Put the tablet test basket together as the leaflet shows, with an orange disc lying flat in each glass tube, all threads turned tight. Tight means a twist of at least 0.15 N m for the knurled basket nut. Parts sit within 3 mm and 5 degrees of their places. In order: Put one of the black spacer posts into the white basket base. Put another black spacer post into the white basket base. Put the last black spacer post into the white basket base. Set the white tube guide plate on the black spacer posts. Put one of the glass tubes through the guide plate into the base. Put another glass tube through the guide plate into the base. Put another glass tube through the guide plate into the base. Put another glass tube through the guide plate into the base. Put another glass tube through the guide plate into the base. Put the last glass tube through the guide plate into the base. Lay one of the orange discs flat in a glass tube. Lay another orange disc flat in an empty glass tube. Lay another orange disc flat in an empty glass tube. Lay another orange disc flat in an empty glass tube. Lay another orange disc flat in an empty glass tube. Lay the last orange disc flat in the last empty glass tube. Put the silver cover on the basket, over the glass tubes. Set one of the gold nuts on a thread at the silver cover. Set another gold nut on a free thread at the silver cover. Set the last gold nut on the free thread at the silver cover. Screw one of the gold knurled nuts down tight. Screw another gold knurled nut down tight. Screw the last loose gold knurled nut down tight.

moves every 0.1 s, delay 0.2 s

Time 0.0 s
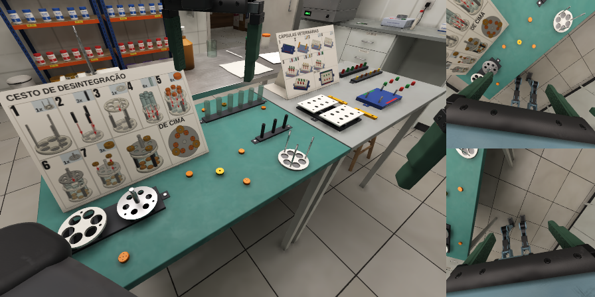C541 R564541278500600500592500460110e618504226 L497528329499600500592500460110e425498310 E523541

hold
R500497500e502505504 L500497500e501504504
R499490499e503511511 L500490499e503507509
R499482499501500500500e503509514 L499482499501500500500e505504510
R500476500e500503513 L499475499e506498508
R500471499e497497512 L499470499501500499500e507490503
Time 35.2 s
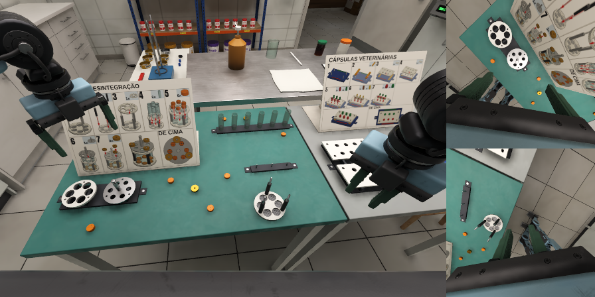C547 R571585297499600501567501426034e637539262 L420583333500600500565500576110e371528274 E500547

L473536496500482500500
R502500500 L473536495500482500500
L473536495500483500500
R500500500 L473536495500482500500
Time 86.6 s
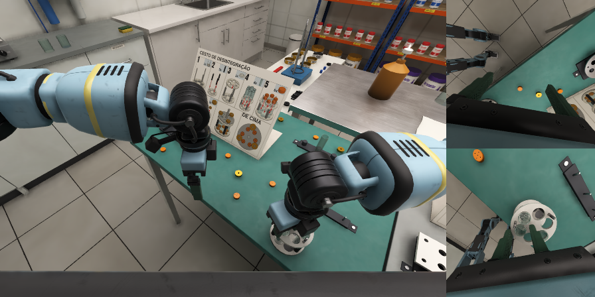C547 R538618294501600500594499534036e614554291 L486605323500600500502500600110e411536305 E500547

R519478529500509500500
R525485538500512500500
R528490542500514500500e513491488
R528493543500515500500e509492491
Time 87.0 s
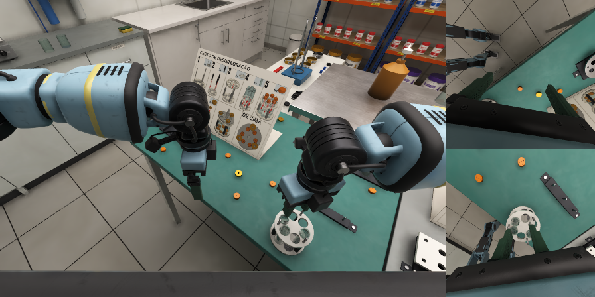C547 R544607303501600500597499524036e618547288 L486605323500600500502500600110e411536305 E500547

R528495544500515500500
R529497544500515500500
R529499545501515499500
R529501544501514499500
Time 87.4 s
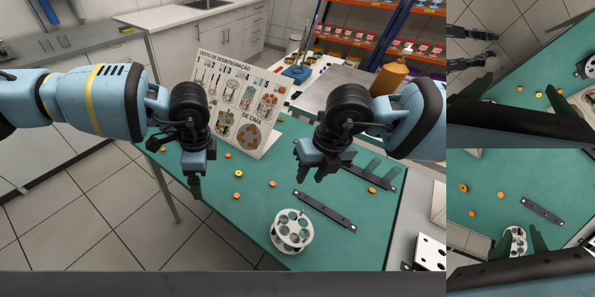C547 R557604323500600499600500502036e623544284 L486606323500600500502500600110e411536305 E500547

R528503544501514500500
R528506544501515500500
R529508544500515499500
R528510543500514499500
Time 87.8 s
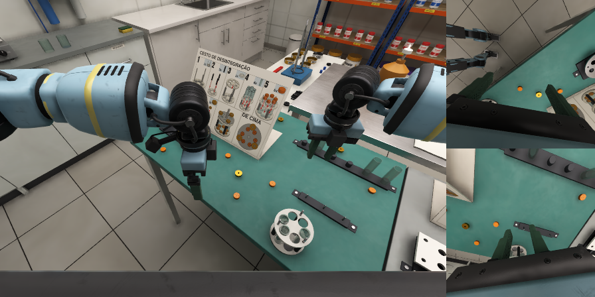C547 R570604342500600500598500480036e622545285 L486606323500600500502500600110e411536305 E500547

R527512543501514500500
R527514543501514500500
R525514539501513499500
R521513533501511499500
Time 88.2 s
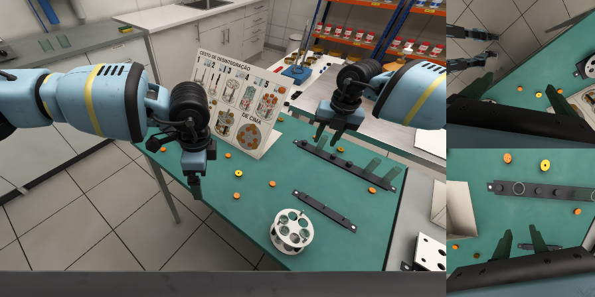C547 R583609361500600499591500458036e615548290 L486606323500600500502500600110e411536305 E500547

R514510524501508499500
R508506514501504499500
R504504508501502500500
R502503504
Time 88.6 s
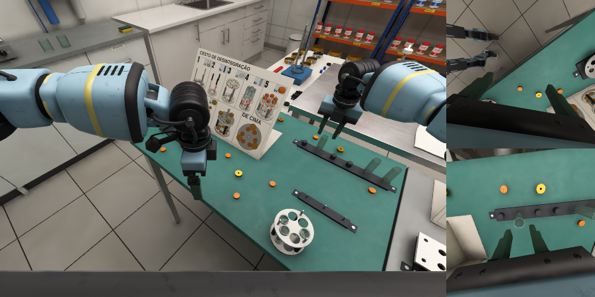C547 R591614373500600499584500445036e604551298 L486606323500600500502500600110e411536305 E500547

R501501503
R500500502500500499500
hold
hold
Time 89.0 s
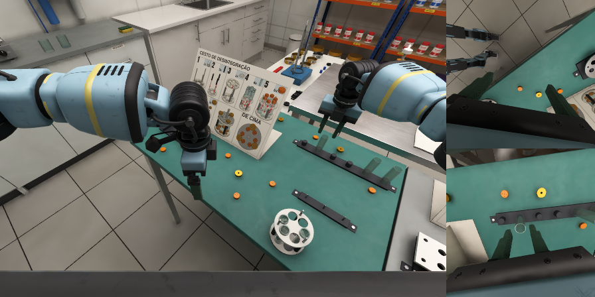C547 R592615375500600500583500444036e601552299 L486606323500600500502500600110e411536305 E500547

hold
hold
R500507500
R500514500
R500513500
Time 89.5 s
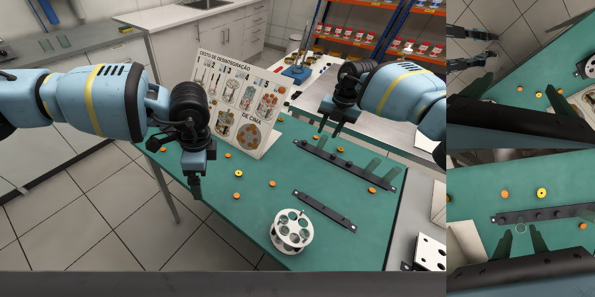C547 R592615375500600500583500444036e600552299 L486606323500600500502500600110e411536305 E500547

R501506500
R500502500
hold
hold
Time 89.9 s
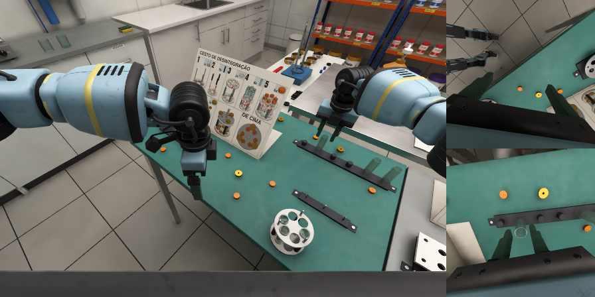C547 R592619375500600500583500444036e600554299 L486606323500600500502500600110e411536305 E500547

hold
R500500500500500500464
hold
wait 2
R500497500
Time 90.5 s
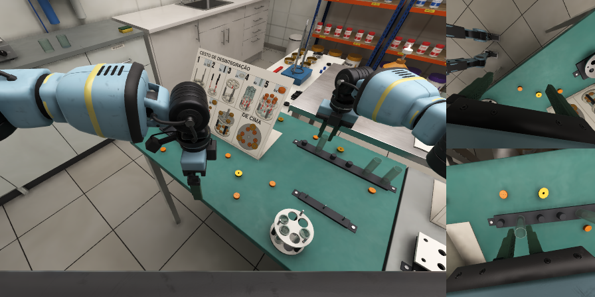C547 R592619375500600500583500444023e600554300 L486606323500600500502500600110e411536305 E500547

R500491500
R500484500
R500479500
R497477494500498500500
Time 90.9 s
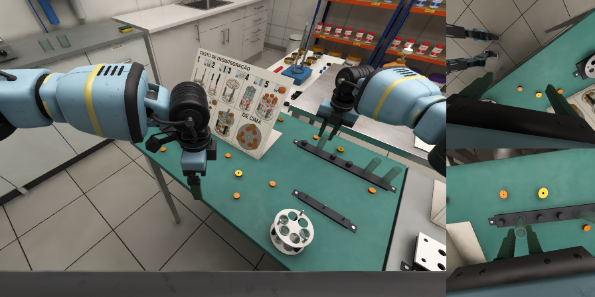C547 R592618375500600500583500444023e600553299 L486606323500600500502500600110e411536305 E500547

R491478482500494500500e523484488
R485480471500490501500e531485482
R479485460499486501500
R476491454499484500500
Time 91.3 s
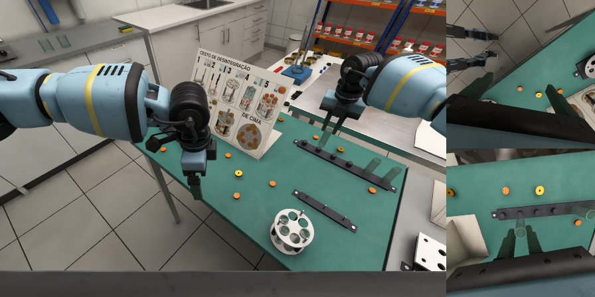C547 R590608372501600500585499448023e606548297 L486606323500600500502500600110e411536305 E500547

R475490453499483500500
R474490451499483501500
R474490451499483501500
R475490452499483501500
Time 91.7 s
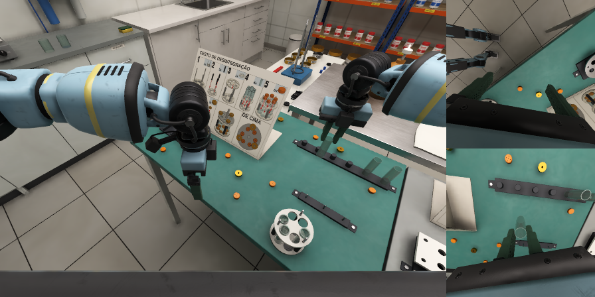C547 R580603353501600501595499469023e619544287 L486606323500600500502500600110e411536305 E500547

R474489452499483501500
R474489451499483500500e508493491
R474490451499483500500e505492494
R474490452499483501500
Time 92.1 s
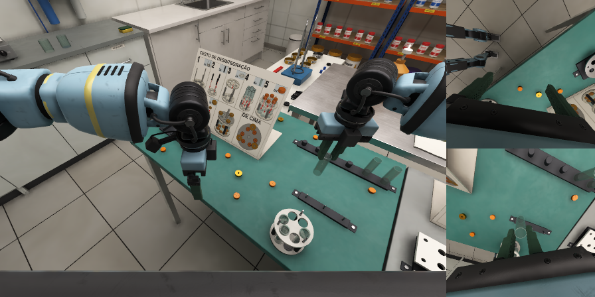C547 R569598332500600501600500494023e626543280 L486606323500600500502500600110e411536305 E500547

R474490452499483501500
R476491455499484500500
R480494463499486500500
R486499475499490500500
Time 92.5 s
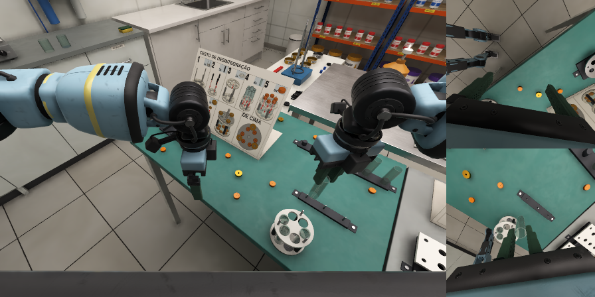C547 R558593311500600501598500519023e627540278 L486605323500600500502500600110e411536305 E500547

R493504488
R498507497
R500506500
R500503501
